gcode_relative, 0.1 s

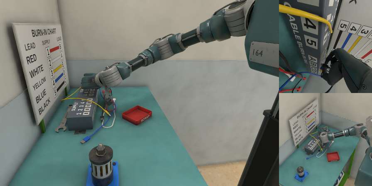R 615 -432 896, -2 -89 -45, 100 0 -2, 2, tips 18 34 107, 19 57 108, 7 46 62, -10 43 55, -22 42 50. Base. Camera 516 367 1194, -17 -91 -39, -98 17 4

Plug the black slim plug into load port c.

G91 G1 X-0.2 Y0.4 Z2.8 A0.0 B0.0 C0.0 S0.4
